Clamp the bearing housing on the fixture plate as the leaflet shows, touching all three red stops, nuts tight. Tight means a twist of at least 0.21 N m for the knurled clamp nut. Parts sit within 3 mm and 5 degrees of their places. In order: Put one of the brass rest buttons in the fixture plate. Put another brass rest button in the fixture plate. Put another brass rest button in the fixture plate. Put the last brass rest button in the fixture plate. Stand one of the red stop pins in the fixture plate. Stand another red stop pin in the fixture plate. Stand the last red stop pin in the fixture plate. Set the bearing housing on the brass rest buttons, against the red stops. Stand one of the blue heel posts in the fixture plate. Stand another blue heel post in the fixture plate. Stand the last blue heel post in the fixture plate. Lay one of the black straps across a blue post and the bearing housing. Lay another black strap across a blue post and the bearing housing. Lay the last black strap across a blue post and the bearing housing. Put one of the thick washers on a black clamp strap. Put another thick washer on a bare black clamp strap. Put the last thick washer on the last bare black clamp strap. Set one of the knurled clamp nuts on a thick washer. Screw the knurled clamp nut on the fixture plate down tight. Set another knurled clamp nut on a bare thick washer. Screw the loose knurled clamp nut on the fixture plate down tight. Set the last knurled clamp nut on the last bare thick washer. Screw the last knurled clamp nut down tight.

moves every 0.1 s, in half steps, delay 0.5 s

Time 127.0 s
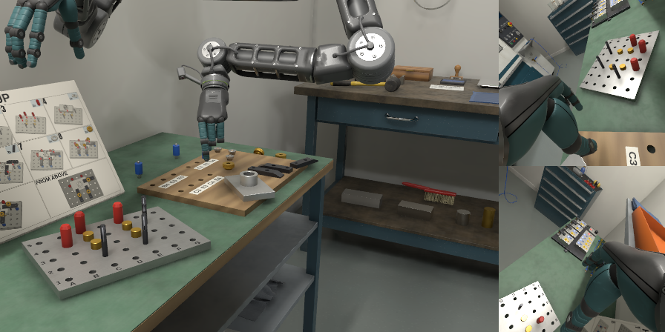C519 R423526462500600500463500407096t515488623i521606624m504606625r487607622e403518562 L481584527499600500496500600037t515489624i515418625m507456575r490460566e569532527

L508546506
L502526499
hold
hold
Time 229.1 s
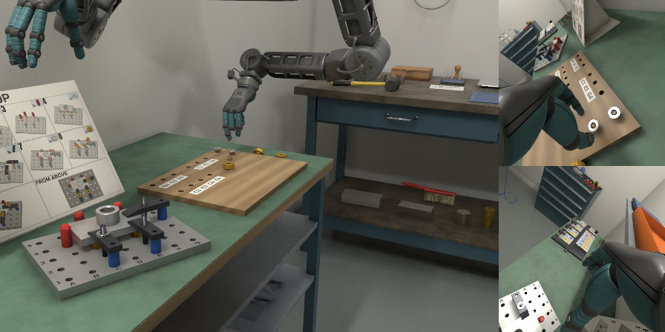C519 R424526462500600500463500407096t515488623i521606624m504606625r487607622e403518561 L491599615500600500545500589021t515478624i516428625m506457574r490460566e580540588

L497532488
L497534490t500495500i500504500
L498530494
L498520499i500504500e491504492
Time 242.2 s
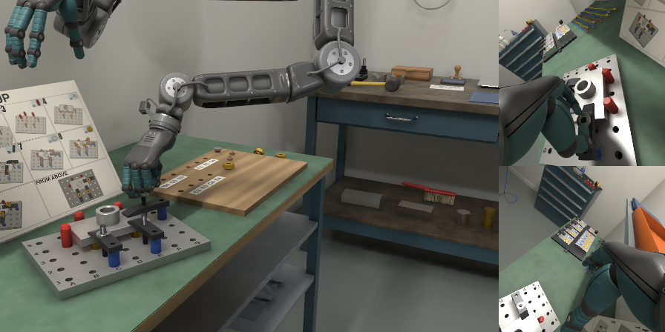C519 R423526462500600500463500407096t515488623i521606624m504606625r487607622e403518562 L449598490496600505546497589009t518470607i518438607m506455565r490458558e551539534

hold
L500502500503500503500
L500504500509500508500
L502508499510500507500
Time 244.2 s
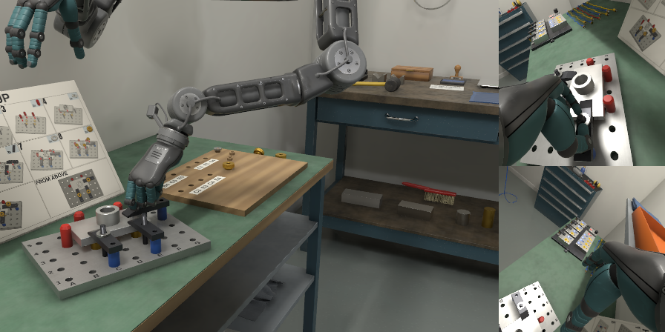C519 R424526462500600500463500407096t515488623i521606624m504606625r487607622e403518562 L449603489487598517546491588009t518470607i518437607m506455565r490458558e552540534

L501498498t500498499i501502499
L499496498t500500499i500501500
L500494500t500502500i500498500
Lt500505500i499495500
Lt499507500i499492500m500501502r500501502
L500498500t499505500m500501505r500501505
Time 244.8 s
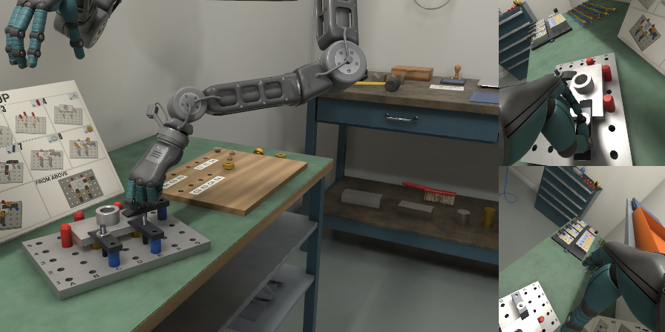C519 R424526462500600500463500407096t515488623i521606624m504606625r487607622e403518562 L449603489488598517546491588009t518470607i518437607m506455565r490458558e552540534

L500488500m500501507r500501505
L500478500m500500506r500501505
L499462498m500500504r500501504
L499450498m500500503
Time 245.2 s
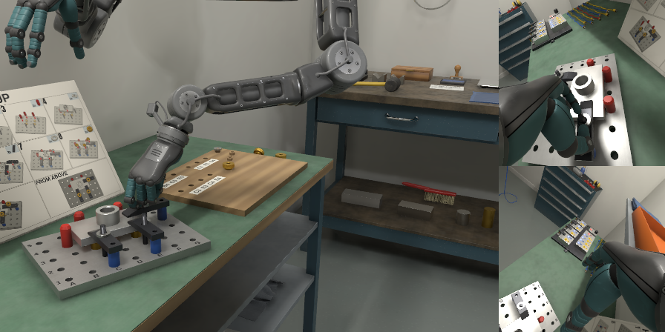C519 R424526462500600500463500407096t515488623i521606624m504606625r487607622e403518562 L449602489488598517546491588015t517475607i517433607m506456565r490458558e552540534

L499454498
L500468500
L499484502
hold
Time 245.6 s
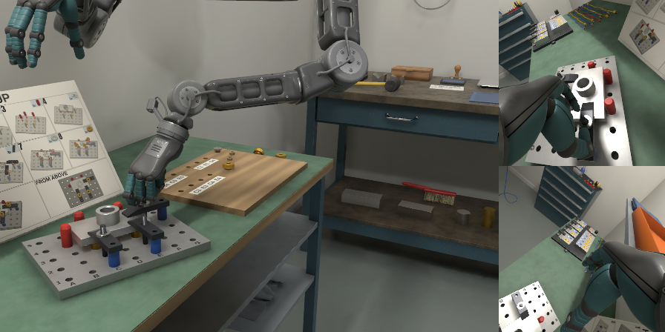C519 R424526462500600500463500407096t515488623i521606624m504606625r487607622e403518562 L449599489488598517546491588019t517477607i517429607m506457572r490459564e553539534

hold
hold
Lt500501501i499499502
Lt501505508i498492510
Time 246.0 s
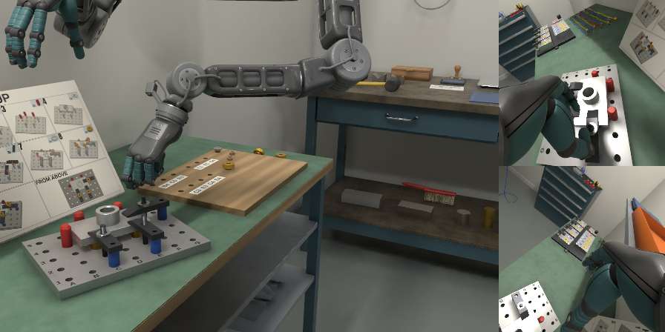C519 R424526462500600500463500407096t515488623i521606624m504606625r487607622e403518562 L449591489487598517546491588019t517477607i517429607m506457574r490460566e554539533

Lt502518516i498479517
Lt499528516i499472514
Lt500528508i500478506
Lt498518501i501488500
Lt498508498i501495498
hold
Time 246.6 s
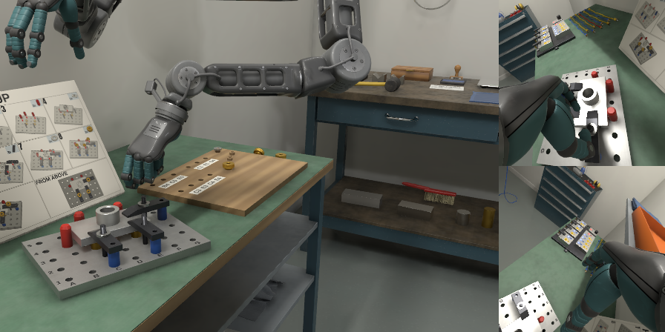C519 R424526462500600500463500407096t515488623i521606624m504606625r487607622e403518562 L449591489488598517546491588025t517480611i515424615m506457574r490460566e554539532

Li500497499
hold
hold
L504484507t500486502i500512501
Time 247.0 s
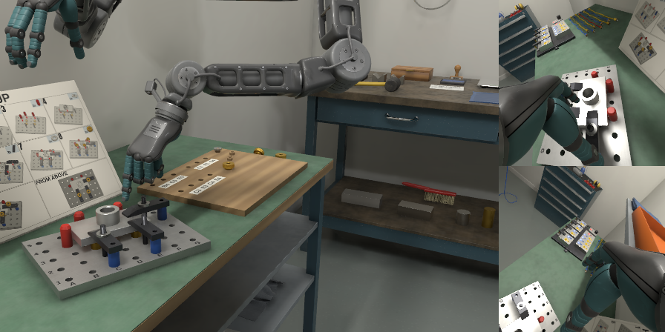C519 R424526462500600500463500407096t515488623i521606624m504606625r487607622e403518562 L449591489488598517546491588068t517511624i515397625m506457574r490460566e554539532

L511472522t500485501i500512501
L517480553498500499500t500487501i500513500
L521498586497500497500i500511500e535512534
L521508608497500497500i500513500e536514544
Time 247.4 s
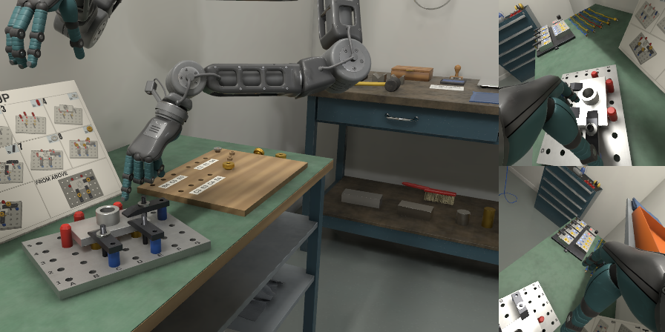C519 R424526462500600500463500407096t515488623i521606624m504606625r487607622e403518562 L449591489488598517546491588071t515512623i515395624m506457574r490460566e554539532

L524510612495500497500t500502499i500513500e535516548
L525510614495502497500t500513498i500512500e532516553
L525512614497502497500t500500499i500504500m500500499e528514554
L523510614497500497500i500503500m500499500e524510553
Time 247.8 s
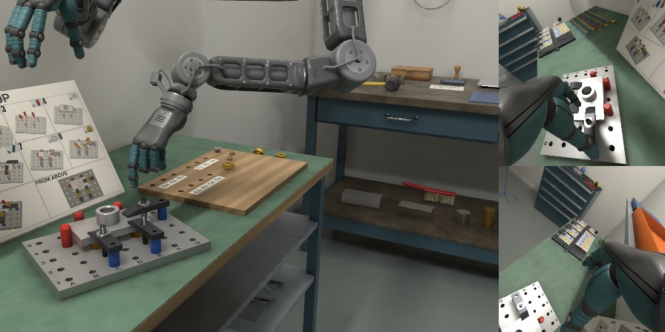C519 R424526462500600500463500407096t515488623i521606624m504606625r487607622e403518561 L452587499488598515546492588047t515497626i515411625m506457574r490460566e559540536

L523510614496500495500t500490500i500502500m500499500
L525510614496500495500t500489500m500500501
L525510614497502497500t500488500
L525510614495502497500t500489500e517502553
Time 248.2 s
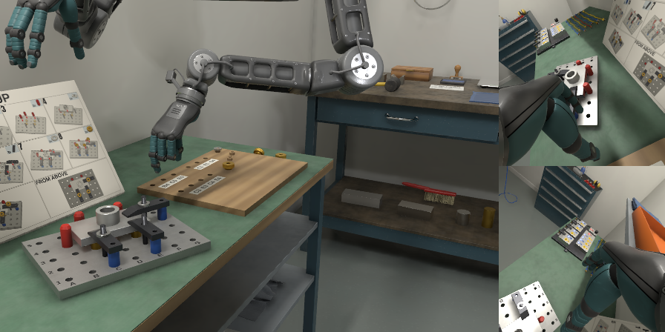C519 R424526462500600500463500407096t515488623i521606624m504606625r487607622e403518561 L457589520490599512546494589046t515503625i515425625m506457574r490460566e564542544

L525510614495500497500t500490500e515502552
L525510614497500497500t500498500i500505500m500500499e511502553
L525510614497500497500t500497500i499500500e508500556
L525510614497500497500t500497499i500503499e506498557
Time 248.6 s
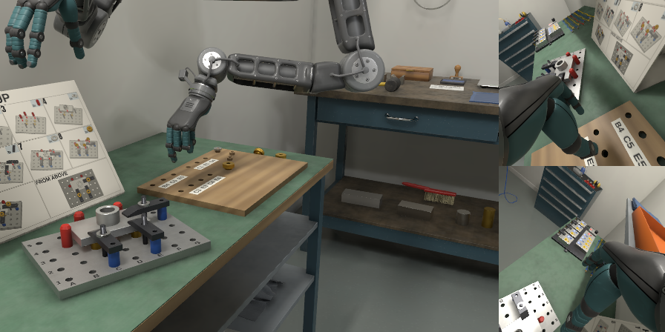C519 R423526462500600500463500407096t515488623i521606624m504606625r487607622e403518561 L462591543493599510545495589034t515491625i515427625m506456574r490460566e569544556

L525512614497502497500t500497500i500498500e504496557
L525510614497502497500m500500501e502496556
L526510613494500495500e497494555
L526510613
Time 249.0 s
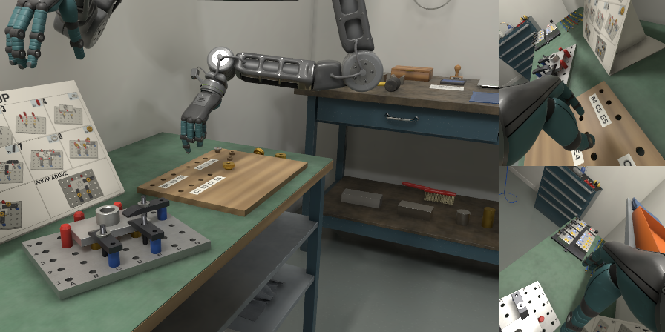C519 R424526462500600500463500407096t515488623i521606624m504606625r487607622e403518561 L468593570494600506545497589023t515482625i515430625m506457574r490460566e573545570

L524510612497500497500
L524510605497502497500
L521512596497500497500e488492545
L516520568498500499500
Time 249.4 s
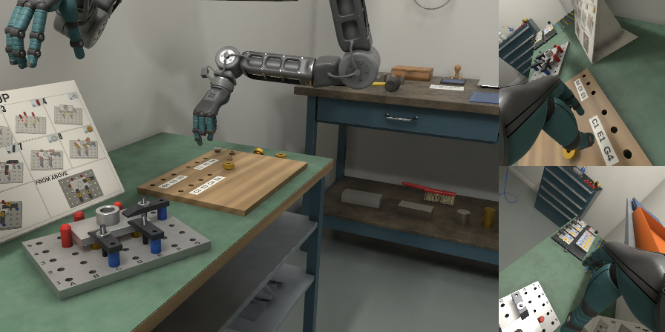C519 R424526462500600500463500407096t515488623i521606624m504606625r487607622e403518561 L473594590497600504546498589021t515479624i515428625m506457574r490460566e574544579

L509526537
L503518512
L501508502
hold
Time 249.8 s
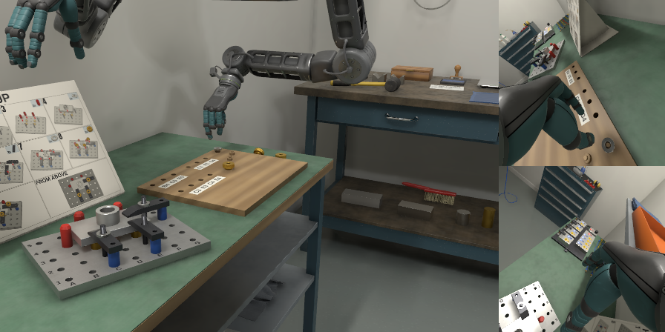C519 R424526462500600500463500407096t515488623i521606624m504606625r487607622e403518562 L478597613499600501546500589021t515479625i515428625m506457575r490460566e572542591

L500500500
L499500498
L499510496499500498500
L497522490
